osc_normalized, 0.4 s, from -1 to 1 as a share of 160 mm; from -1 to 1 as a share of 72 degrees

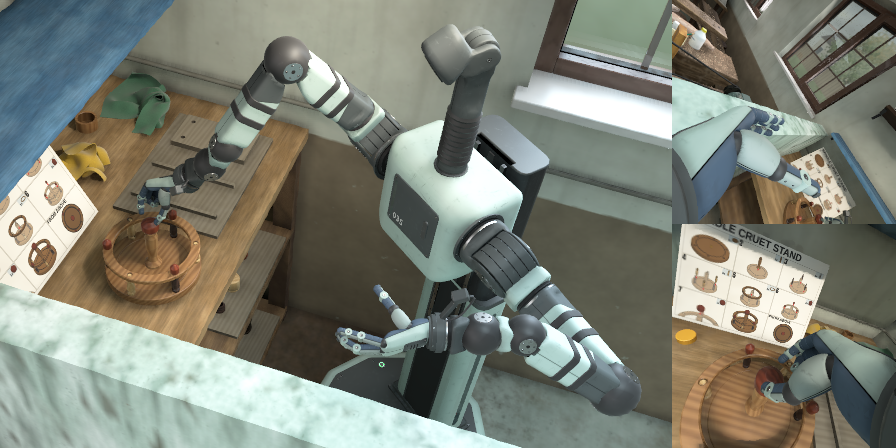R 532 -391 180, 43 15 -89, 33 -94 0, 21, tips 13 16 104, 13 62 105, 5 37 62, -8 33 55. L 420 217 446, 34 -93 11, -92 -31 25, 81, tips 13 10 103, 18 -89 104, 3 -89 105, -11 -90 102. Base. Camera 1026 869 1553, -44 -54 -72, -83 55 9

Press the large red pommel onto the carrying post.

[0.002, -0.002, -0.003, -0.015, 0.035, 0.000, 0.70, 0.001, 0.028, 0.000, 0.001, -0.028, 0.000, 0.000, 0.000, 0.000, 0.000, 0.000, 0.000, 0.000, 0.000, 0.000, 0.000, 0.000, 0.000, -1.00, 0.000, 0.000, 0.000, 0.000, 0.000, 0.000, 0.000, 0.000, 0.000, 0.000, 0.000, 0.000, 0.000, 0.000, 0.000]
